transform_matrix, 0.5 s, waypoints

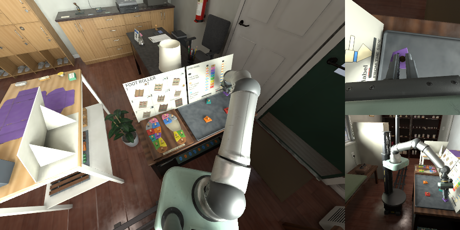R 793 -174 71, 35 -33 -88, -69 -73 0, 11. Base. Head 10 54. Camera 5 162 733, 58 10 -81, 17 -99 0
matrix: 0.637 -0.687 0.351 0.793 -0.603 -0.727 -0.328 -0.174 0.480 -0.003 -0.877 0.071; gripper: 0.011
base: 0.000 0.000 0.000
head: 0.169 0.943

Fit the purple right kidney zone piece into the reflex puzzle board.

matrix: 0.872 -0.123 0.474 0.710 -0.109 -0.992 -0.058 -0.092 0.478 -0.001 -0.879 0.096; gripper: 0.000
